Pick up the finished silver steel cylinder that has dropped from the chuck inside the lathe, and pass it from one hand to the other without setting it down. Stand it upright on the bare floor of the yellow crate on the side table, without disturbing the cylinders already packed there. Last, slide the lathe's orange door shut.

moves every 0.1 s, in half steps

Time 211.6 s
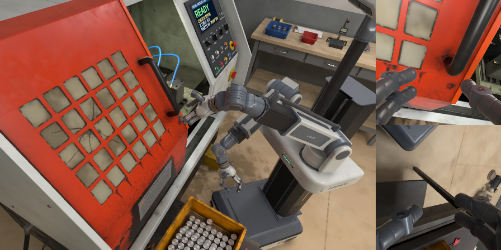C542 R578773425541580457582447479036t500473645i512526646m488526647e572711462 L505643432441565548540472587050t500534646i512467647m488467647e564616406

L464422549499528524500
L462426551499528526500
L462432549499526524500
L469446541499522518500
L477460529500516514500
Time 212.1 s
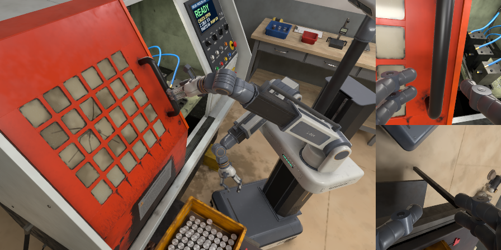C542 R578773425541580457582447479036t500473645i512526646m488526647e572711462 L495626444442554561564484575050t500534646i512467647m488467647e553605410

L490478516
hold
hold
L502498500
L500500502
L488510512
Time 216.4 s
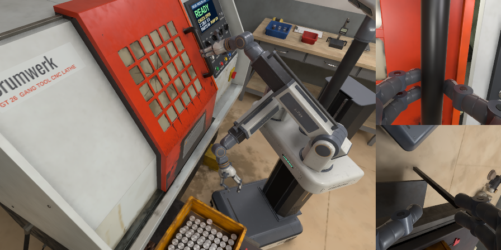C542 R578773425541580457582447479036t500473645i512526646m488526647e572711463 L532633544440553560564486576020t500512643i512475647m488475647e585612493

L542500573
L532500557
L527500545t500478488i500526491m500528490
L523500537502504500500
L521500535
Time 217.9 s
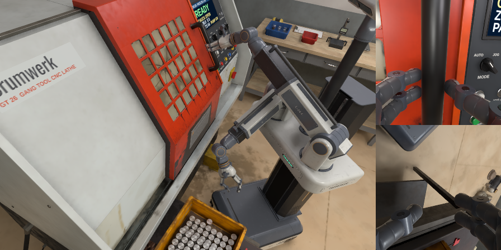C542 R578773425541580457582447479036t500473645i512526646m488526647e572711463 L540634560441553561565486574024t500515644i512473647m488474648e590612505

L498496492t500512500i500493499m500493499
L511488482t500519501i500491500m500492499
L525476471i500496500m500495499
L539466461t500509501i500499500
L545458453t500502501
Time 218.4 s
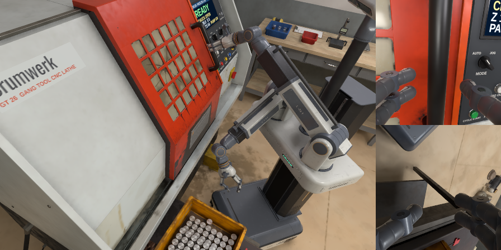C542 R578773425541580457582447479036t500473645i512526646m488526647e572711462 L544629554442552562565485574051t500534645i512466647m488466647e594609500

L548456447m500501500
L548456447
L541462457
L529472471
L514484486
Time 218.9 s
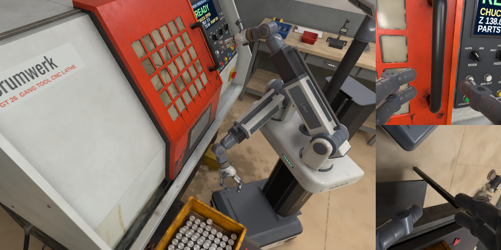C542 R578773425541580457582447479036t500473645i512526646m488526647e572711463 L555620542441552562565485574050t500534646i512467647m488467647e604602489

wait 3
L502498498
hold
L502498498
L502498496
hold
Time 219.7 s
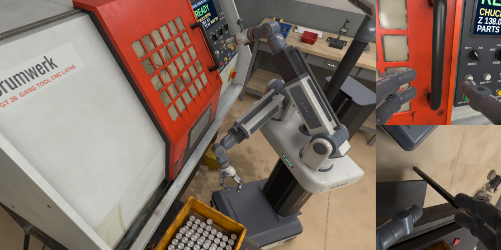C542 R578773425541580457582447479036t500473645i512526646m488526647e572711463 L555619541442553562565485574050t500534646i512467647m488467647e604601489

hold
hold
hold
hold
hold
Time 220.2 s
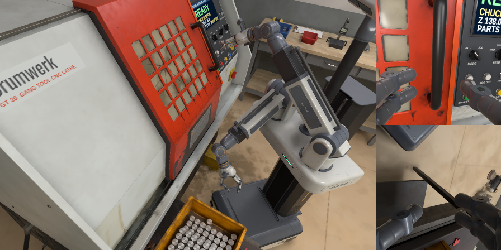C542 R578773425541580457582447479036t500473645i512526646m488526647e572711463 L555619541442553562565485574050t500534646i512467647m488467647e604601488

hold
hold
hold
hold
hold
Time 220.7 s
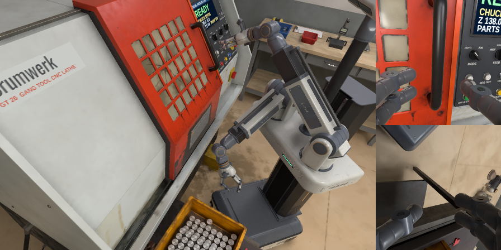C542 R578773425541580457582447479036t500473645i512526646m488526647e572711463 L555619541442553562565485574050t500534646i512467647m488467647e604601488

done
